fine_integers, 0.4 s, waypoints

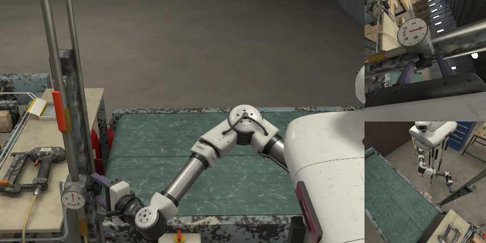R 406 655 335, 70 71 -7, 11 -1 99, 58. Camera -546 418 1117, 86 0 -52, -1 -100 -1
40642,65451,33455,8415,18299,17605,5842

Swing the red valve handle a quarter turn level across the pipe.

36936,61843,38199,9735,19190,17579,5842
